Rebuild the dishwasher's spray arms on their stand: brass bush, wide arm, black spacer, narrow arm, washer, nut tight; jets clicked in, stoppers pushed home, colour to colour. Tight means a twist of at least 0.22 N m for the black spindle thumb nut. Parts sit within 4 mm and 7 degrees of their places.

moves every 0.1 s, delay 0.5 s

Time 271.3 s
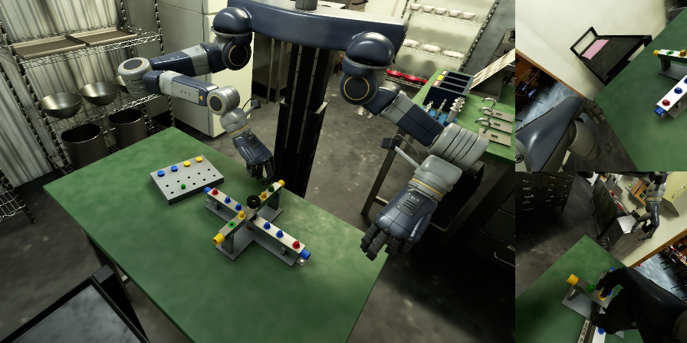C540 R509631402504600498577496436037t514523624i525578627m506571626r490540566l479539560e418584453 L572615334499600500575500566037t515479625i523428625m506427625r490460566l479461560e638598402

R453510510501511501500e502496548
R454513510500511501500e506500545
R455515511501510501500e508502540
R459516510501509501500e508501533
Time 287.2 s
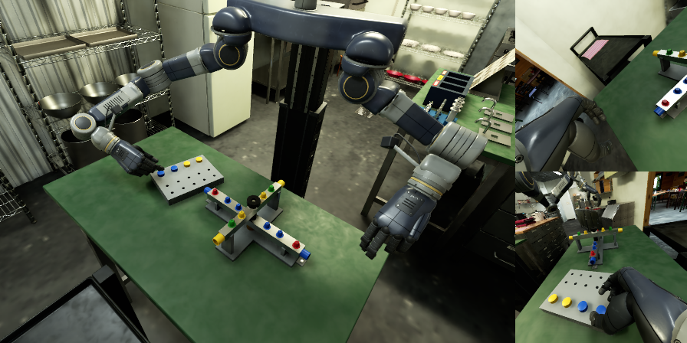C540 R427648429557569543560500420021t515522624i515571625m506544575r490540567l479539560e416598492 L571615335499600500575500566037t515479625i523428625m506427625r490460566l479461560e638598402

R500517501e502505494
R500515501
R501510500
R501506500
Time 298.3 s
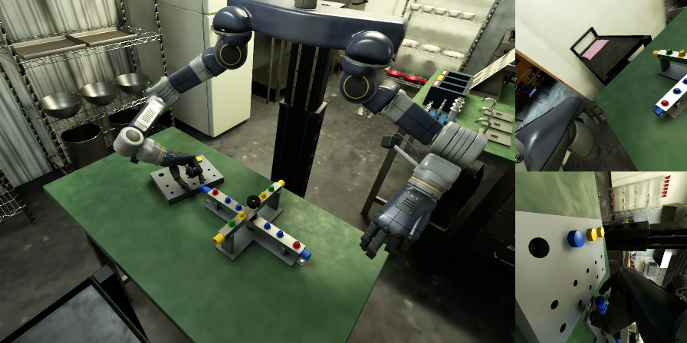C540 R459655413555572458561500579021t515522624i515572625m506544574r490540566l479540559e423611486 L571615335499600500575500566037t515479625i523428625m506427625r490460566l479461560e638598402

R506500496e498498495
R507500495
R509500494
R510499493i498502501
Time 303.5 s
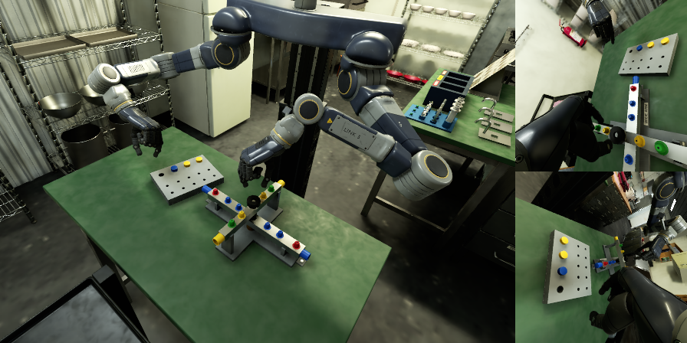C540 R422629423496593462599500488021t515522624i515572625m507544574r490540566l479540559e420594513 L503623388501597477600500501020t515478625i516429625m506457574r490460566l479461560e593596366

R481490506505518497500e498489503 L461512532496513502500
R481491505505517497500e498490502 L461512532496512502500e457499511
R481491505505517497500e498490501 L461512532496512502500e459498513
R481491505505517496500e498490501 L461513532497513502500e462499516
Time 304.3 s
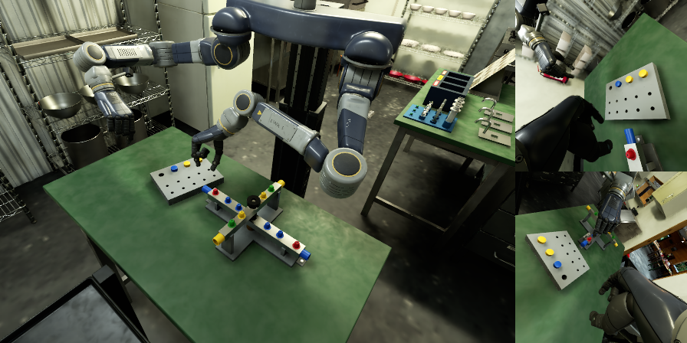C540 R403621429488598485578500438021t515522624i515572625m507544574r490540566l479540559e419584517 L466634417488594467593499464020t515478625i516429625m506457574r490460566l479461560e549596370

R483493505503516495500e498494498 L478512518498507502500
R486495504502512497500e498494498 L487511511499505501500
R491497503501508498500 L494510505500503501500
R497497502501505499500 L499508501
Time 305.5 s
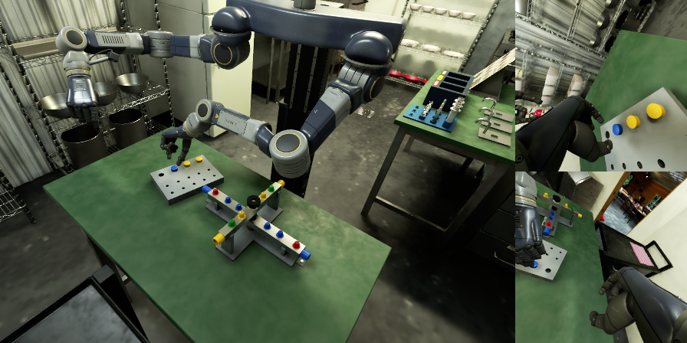C540 R386615434500600500537500407021t515522624i515572625m507544574r490540566l479540559e418578517 L439648438474590466579500439020t515478625i516429625m506457574r490460566l479461560e529597385

R503499500 L502499499
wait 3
L501507501
L501515502
L501516502
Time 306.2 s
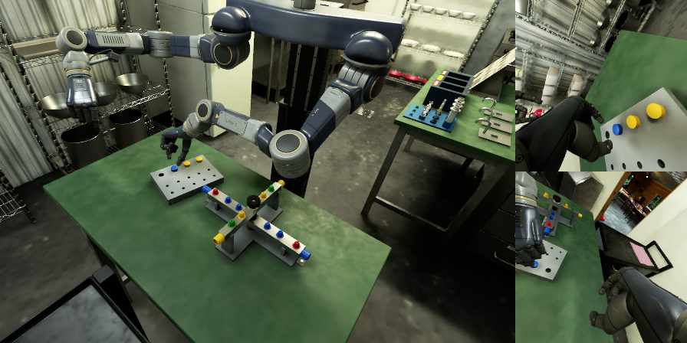C540 R386615434500600500537500407021t515522624i515572625m507544574r490540566l479540559e418578517 L439648437474590466579500439020t515478625i516429625m506457574r490460566l479461560e529597384

L501514501
L501511501
L501506501
L501502500
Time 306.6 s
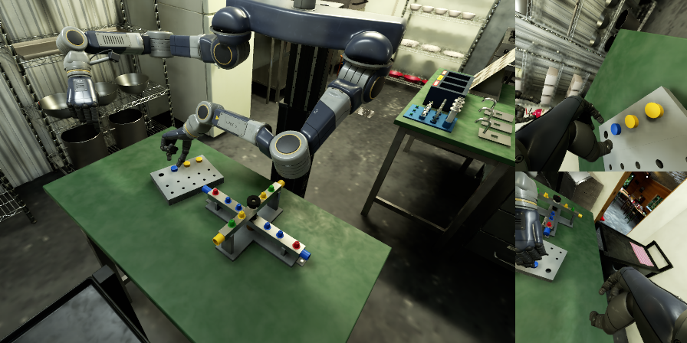C540 R386615434500600500537500407021t515522624i515572625m507544574r490540566l479540559e418578517 L439650437474590466579500439020t515478625i516429625m506457574r490460566l479461560e529598385

hold
hold
L502500501t500494500i499504500
Lt500493500
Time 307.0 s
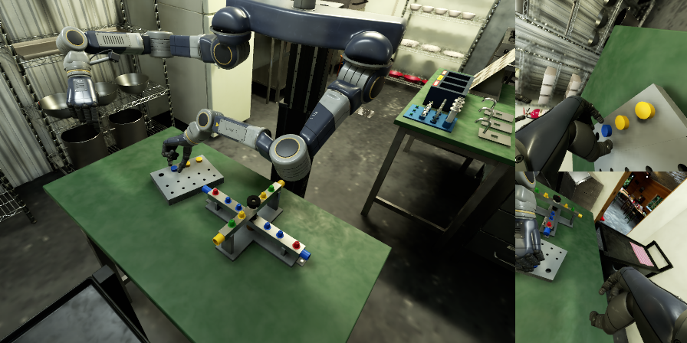C540 R386615434500600500537500407021t515522624i515572625m507544574r490540566l479540559e418578517 L439656438474590466579500439020t515478625i516429625m506457574r490460566l479461560e530602386

Lt501493500i500505500
Lt500494500i500505500
L501499500t500495500i500505500
Lt500494500i500505500
Lt502488496i502512496m500500499r500500499l500500499
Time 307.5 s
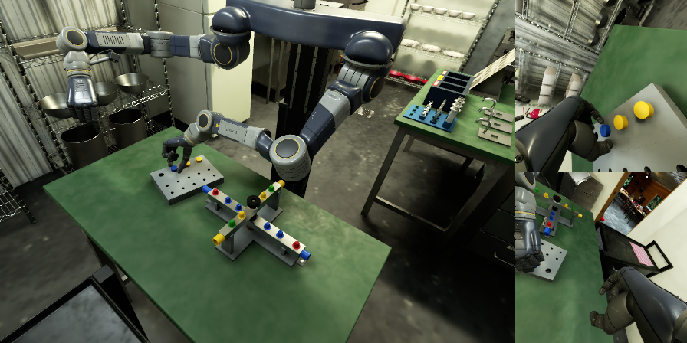C540 R386615434500600500537500407021t515522624i515572625m507544574r490540566l479540559e418578517 L439656438474590466579500439015t514474625i515432625m506457574r490460566l479461560e530602386

Lt503476491i504524491m500500497r500500497l501500497
Lt504467484i506532484
Lt503470487i505528488m500500497r500500497l501499497
Lt502479492i503521492m500500497r500500497l501500497
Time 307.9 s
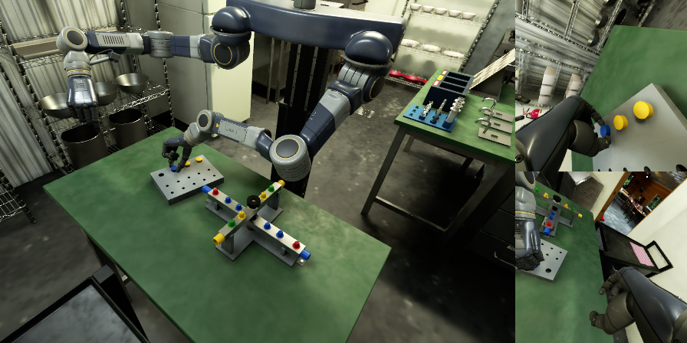C540 R386615434500600500537500407021t515522624i515572625m507544574r490540566l479540559e418578517 L439656438474590466579500439009t514470625i515435626m506457574r490460566l479461560e530602386

Lt502487495i501514495m500500497r500500497l500500498
Lm500500497r500500497l500500498
Lt502485495m500500497r500499497l500500498
L501497501m500500497l500499498
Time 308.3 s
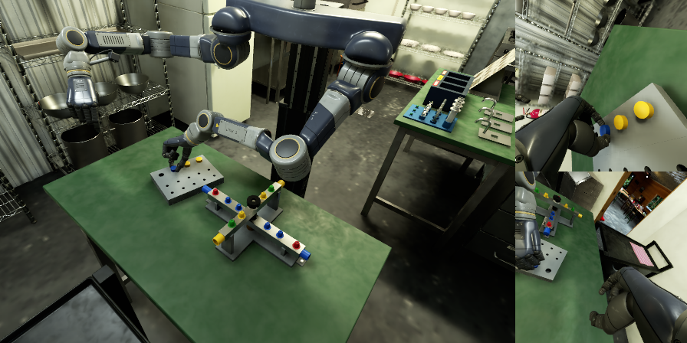C540 R386615434500600500537500407021t515522624i515572625m507544574r490540566l479540559e418578517 L439656438474590466579500439005t515467624i516437625m506457571r490460563l479461556e530602386

L501494501
L502489500m500500497r499499498l500499499
L503484499
L506479496501498500500e501489492
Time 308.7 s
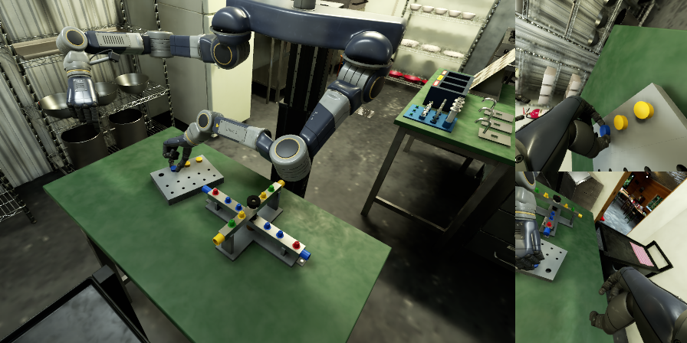C540 R386615434500600500537500407021t515522624i515572625m507544574r490540566l479540559e418578517 L439656438474590466579500439007t515468624i515437625m506456568r490460560l479460554e530602386

L512476491503496499500m500499499r500498499l500499499
L522478483507493497500
L531482475510490496500
L537485470511488496500t502482494i503517494e538504477
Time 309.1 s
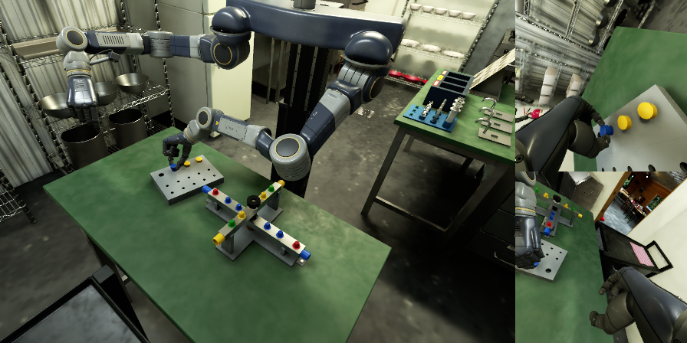C540 R386615434500600500537500407021t515522624i515572625m507544574r490540566l479540559e418578517 L439652438473590466579500439007t515468624i515436625m507456564r490459557l478459552e530600385

L540485468512487497500t503479493i504521493e543504478
L541486468512487497500t503475491i504524491e547506481
L541487468512487497500t503473489i504527489e550507485
L541487467513487498500t504470487i505530486e553507490
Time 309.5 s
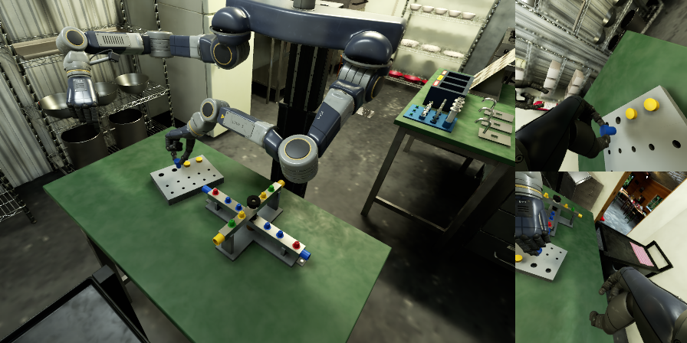C540 R386615434500600500537500407021t515522624i515572625m507544574r490540566l479540559e418578517 L448643430480594472585503447007t515468624i515436625m507455563r490457556l478458551e538598378

L541486467513487499500t504469486i506531485e556507495
L541486467513487499500e556507500
L541487467513487500500e557508506
L542487467513488501500e557508512
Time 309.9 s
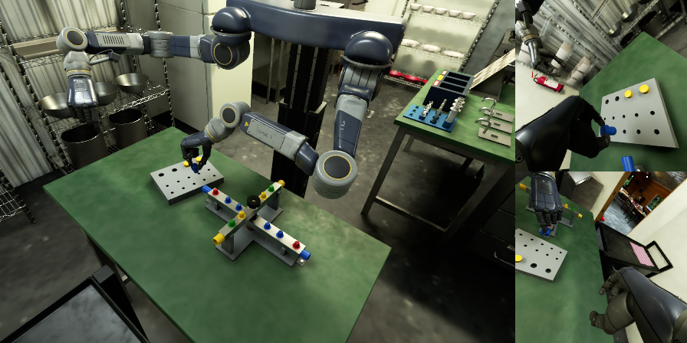C540 R386615434500600500537500407021t515522624i515572625m507544574r490540566l479540559e418578517 L463638418487598485593507464007t515468624i515437625m507455563r490457556l478458551e553600371

L542487467513488501500e555507517
L542488467513487502500e551508523
L542489467513487503500e547509528
L542492468512488504500e542510532
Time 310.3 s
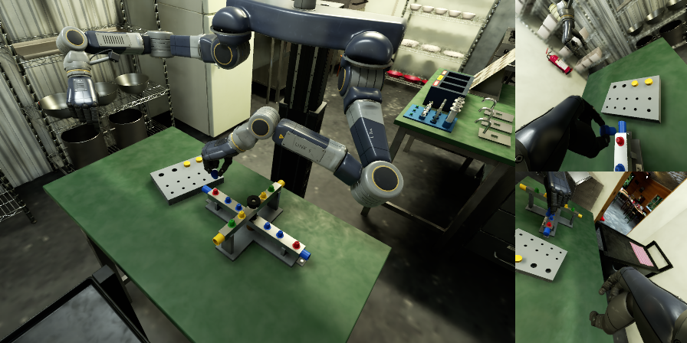C540 R386615434500600500537500407021t515522624i515572625m507544574r490540566l479540559e418578517 L483631402489599505599512488006t514467624i515437625m507455563r490457556l478458551e585605369

L542496467512488504500e536511535
L542502467512487504500e529513538
R501499500 L542507468512487505500e523515540
L542513469511487506500t504472489i505528488e516516540
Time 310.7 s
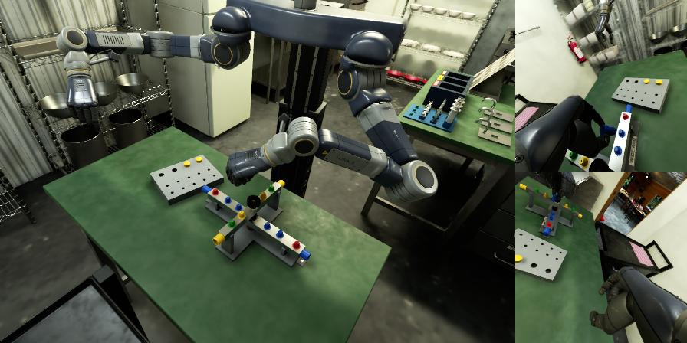C540 R386615434500600500537500407021t515522624i515572625m507544574r490540566l479540559e418578517 L501625388483596522598516510006t514467624i515437625m507455563r490457556l478458551e609609379

L542518469510488506500t504475490i505525489e510515537
L542520470510488507500t503483495i503517494m500499499r500499499l500499499e505514532
L541522471510488507500t502486496i502514496e501512527
L540523471509488508500e498511521
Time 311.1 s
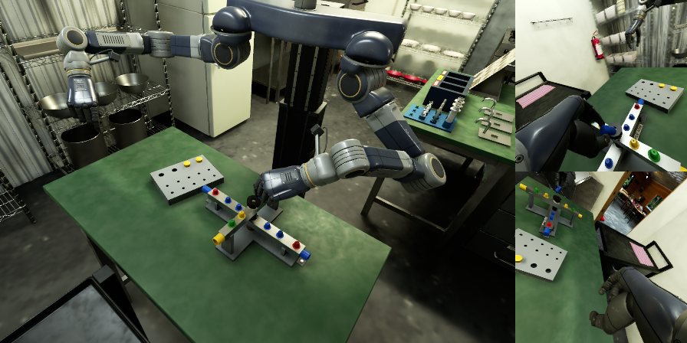C540 R386615434500600500537500407021t515522624i515572625m507544574r490540566l479540559e418578517 L519626374470589535593519532006t514467624i515437625m507455563r490457556l478458551e622615397

L539525472508489508500m500500501l501501500e496509515
L536527474507490507500e494508509
L531528478506490506500e493507505
L524528484505492505500e494506503
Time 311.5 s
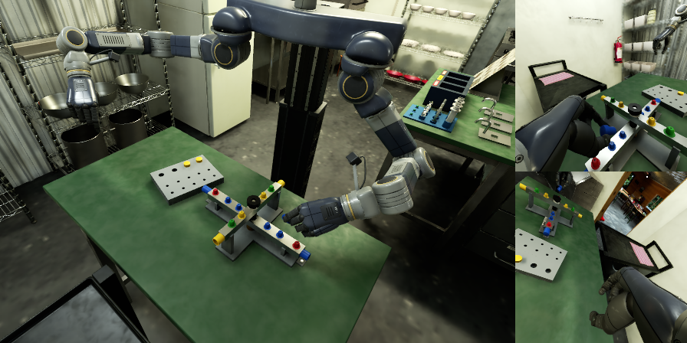C540 R386615434500600500537500407021t515522624i515572625m507544574r490540566l479540559e418578517 L537634360453578541582522552008t515468624i516437625m507455562r490456555l478457550e625622412

L516525490503495504500e494505501
L506518496501497503500r500501500e494504501
L500510501501498501500
L497504503
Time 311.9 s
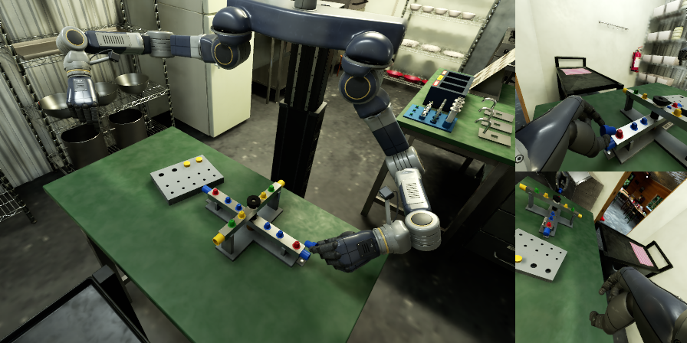C540 R386615434500600500537500407021t515522624i515572625m507544574r490540566l479540559e418578517 L552645348437567540569524568008t515468624i515436625m507455562r490456555l478458550e623626417

L497501504
L498500503
hold
hold
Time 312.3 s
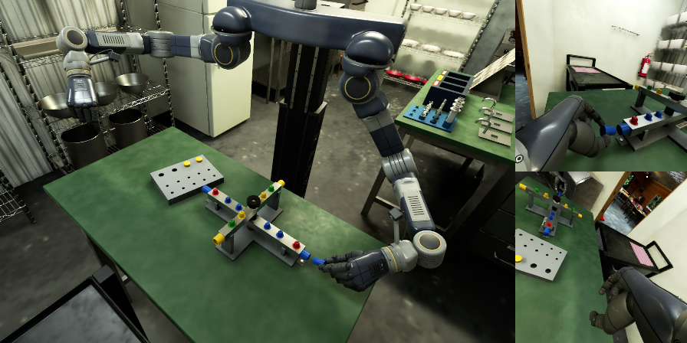C540 R386615434500600500537500407021t515522624i515572625m507544574r490540566l479540559e418578517 L555654345432562539564525573008t515468624i515436625m507455562r490457555l478458550e620628419

hold
hold
hold
hold
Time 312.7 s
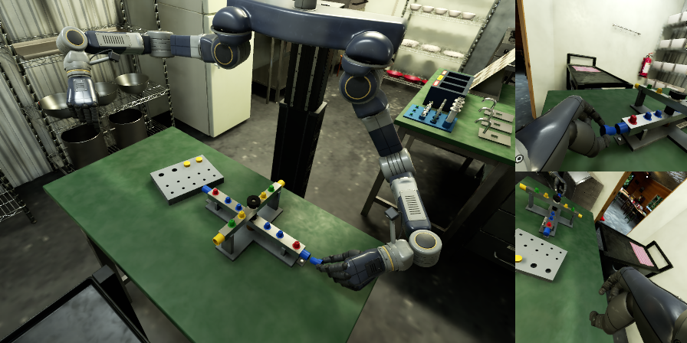C540 R386615434500600500537500407021t515522624i515572625m507544574r490540566l479540559e418578517 L554654346432563539564525573008t515468624i515436625m507455562r490457555l478458550e620628419

hold
L499501502
L497501503499499500500
L496500503
L497499503
L498498503500500501500
L499496502501500502500
L500499501504500506500
L500504501507500510500
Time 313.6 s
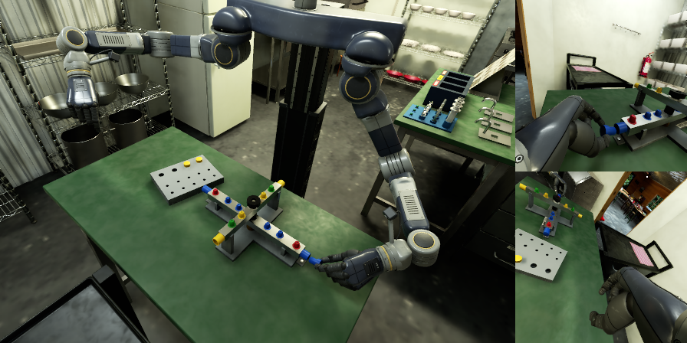C540 R386615434500600500537500407021t515522624i515572625m507544574r490540566l479540559e418578517 L553654347432563538564525573008t515468624i515436625m507455562r490457555l478458550e619629421

L499507502509500512500
L498508504509500512500
L495506506506501507500t502482494i503518493
L493502508502501502500t502479493i504522492l500500501
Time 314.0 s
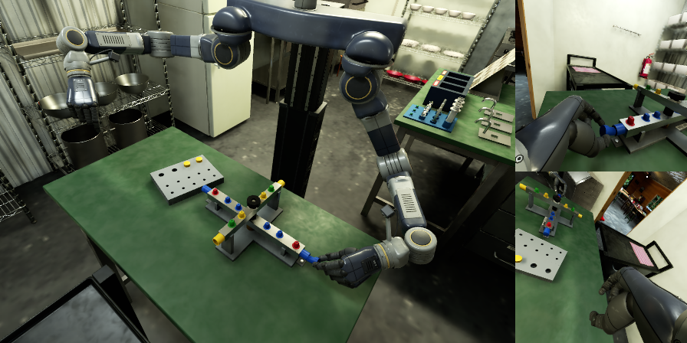C540 R386615434500600500537500407021t515522624i515572625m507544574r490540566l479540559e418578517 L552653348430561538563526573008t515468624i515436625m507455562r490457555l478458550e618630421

L494500508t503476491i504524490
L495500506t505473489i505527488
Lt506470487i506530486
Lt506469486i506531485
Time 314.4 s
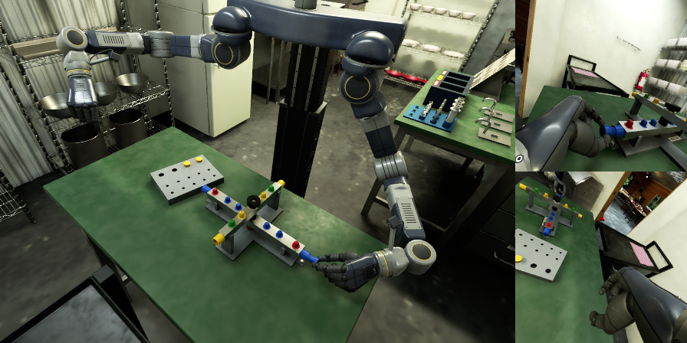C540 R386615434500600500537500407021t515522624i515572625m507544574r490540566l479540559e418578517 L552656348421543544558526577007t514468624i515436625m507455562r490457555l478458550e615632420

Lt504476491i504524490
L498500502t501492498i501508498
L501500499t500501500i500499500
L501500498t500502500i500498500
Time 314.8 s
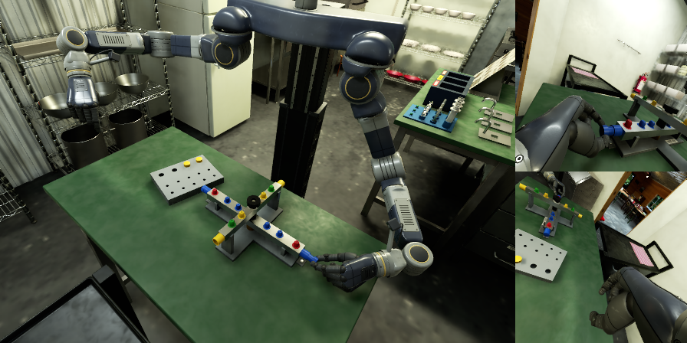C540 R387615434500600500537500407021t515522624i515572625m507544574r490540566l479540559e418578517 L551656349421542545558526577006t513467624i515437625m507455563r490457555l478458551e614632420

Lt500503500i500497500
Lt500504500i500497500
Lt501508500i500494500m500501505r500501504l501502502
Li500496500m500502507l501502505
Lm500502507r500502507l501502505
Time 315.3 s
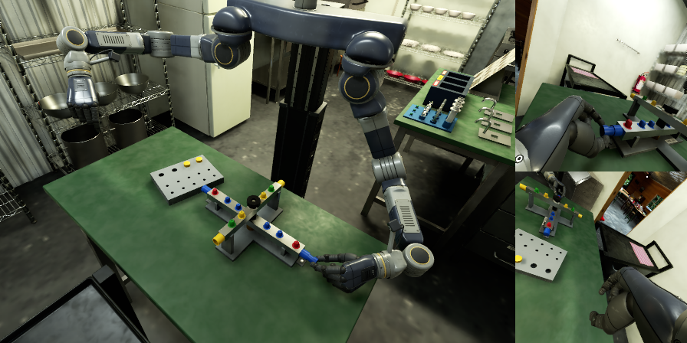C540 R386615434500600500537500407021t515522624i515572625m507544574r490540566l479540559e418578517 L551656348422542546559526577010t513470624i515435625m507455563r490457555l478458551e614631419

Lt501501500m500500506r500501503l500501502
Lm500500504r500500502l500500502
Lr500500502l500500502
Lm500500502
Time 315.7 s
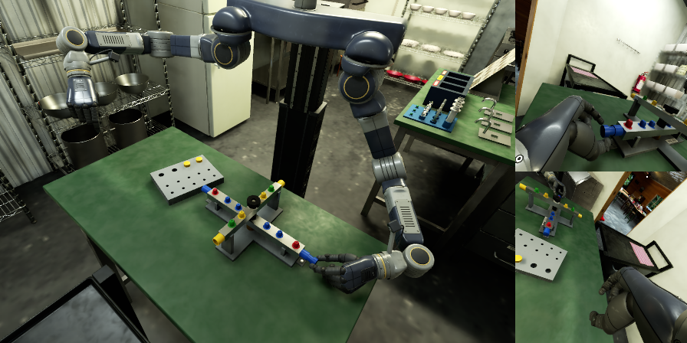C540 R386615434500600500537500407021t515522624i515572625m507544574r490540566l479540559e418578517 L551656348422542546559526577019t514477624i515429625m507456567r490458558l479460553e614631419

Lr500500502l500500502
L506500497r500500502
L511500494e507494492
L512501499l501500501
L512502507
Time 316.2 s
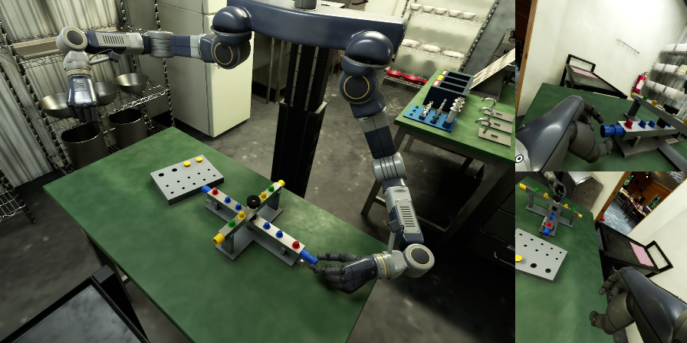C540 R386615434500600500537500407021t515522624i515572625m507544574r490540566l479540559e418578517 L551656348422542545559526577020t515478624i515429625m507457573r490459563l478461557e615631419

L511502511
L508502511
L503502508
L499501505
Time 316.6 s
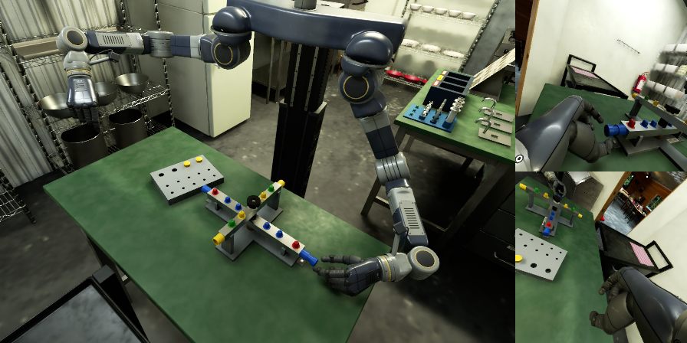C540 R386615434500600500537500407021t515522624i515572625m507544574r490540566l479540559e418578517 L555656347422542546559526577020t515478624i515429625m507457574r490459565l478461559e616630417

L497500504
L497500504
L497500505
L495500506
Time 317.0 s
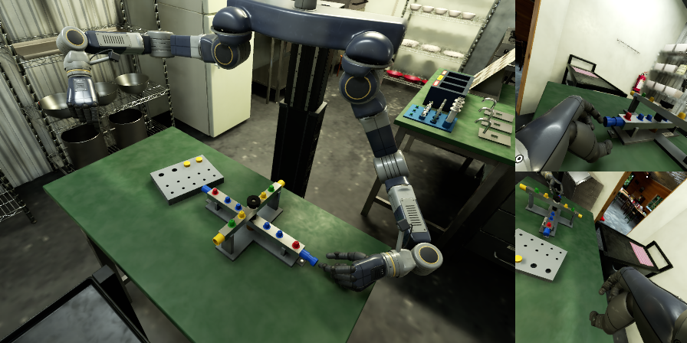C540 R386615434500600500537500407021t515522624i515572625m507544574r490540566l479540559e418578517 L558657351421542545558526577020t515478624i515429625m507457574r490459565l479461560e616631421

L494500507
L492500507i501500501
L492500507
hold
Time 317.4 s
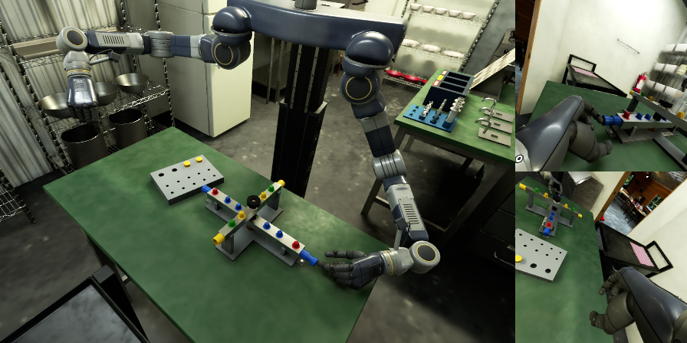C540 R386615434500600500537500407021t515522624i515572625m507544574r490540566l479540559e418578517 L557657352421542545558526577020t515478624i515429625m507457574r490459565l479461560e615632423

hold
L491498504
L489497503
L489497505i502499501
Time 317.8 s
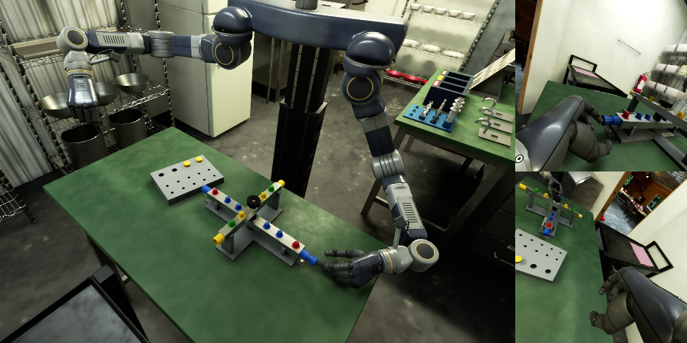C540 R387615433500600500537500407021t515522624i515572625m507544574r490540566l479540559e418578517 L557657352421542544557526578020t515478624i514429625m507457574r490459565l479461560e615633424

L489499508
L488500509i502497501
L487500510i502496501
L487500511e499501502
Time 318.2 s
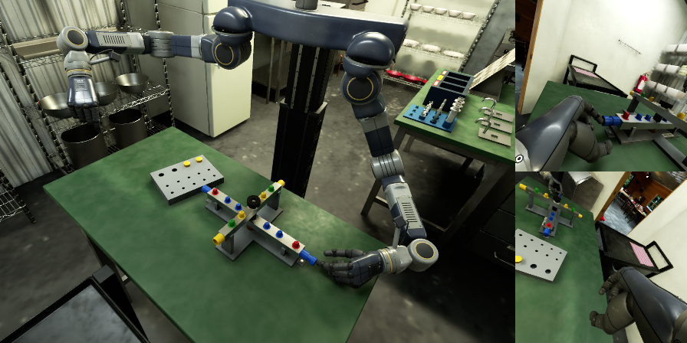C540 R387615433500600500537500407021t515522624i515572625m507544574r490540566l479540559e418578517 L556657352421542544557526578019t515478624i514430625m507457574r490459565l479461560e615633424

L487500511i501495501
L488500509i501494501
hold
Li501493501
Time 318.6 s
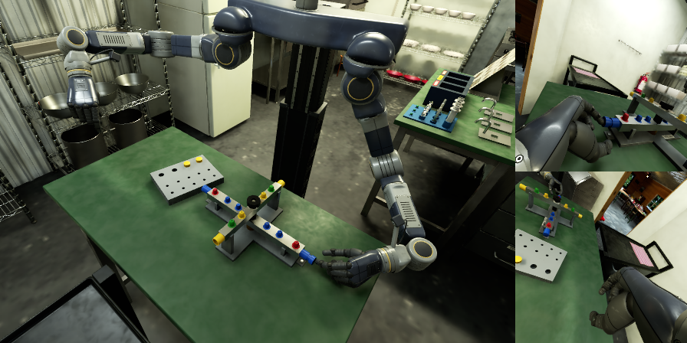C540 R387615433500600500537500407021t515522624i515572625m507544574r490540566l479540559e418578517 L555656352420542543556526578019t515478624i515432625m507457574r490459565l479461560e614633425

Li501492502
L490500507
L489500508i501491502
L487501509
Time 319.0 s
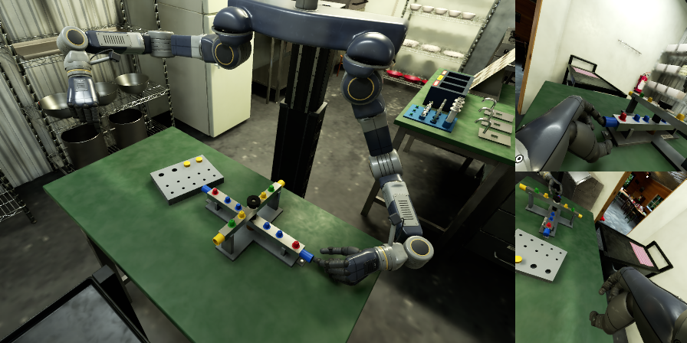C540 R387615433500600500537500407021t515522624i515572625m507544574r490540566l479540559e418578517 L554657353421542544557526578019t515478624i515431625m507457574r490459565l479461560e614633426

L485501510i501491502
L484501510i501490502
hold
Li501489502
Li501488502
Li501487502
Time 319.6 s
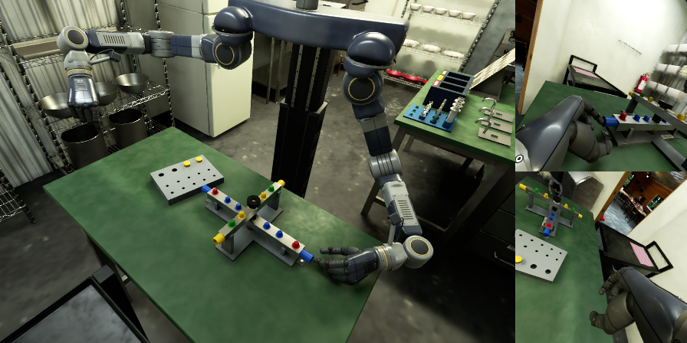C540 R387614433500600500537501407021t515522624i515572625m507544574r490540566l479540559e418578517 L554657353420542543556526579019t515478624i515431625m507457574r490459565l479461560e613634427

hold
Li501486502
hold
Li501485502
Li501484502
hold
Li501483502
L489501507
L493500503i501482502
L499495497i501485501
L506488494i501491500
L510477494i499506499e512491493
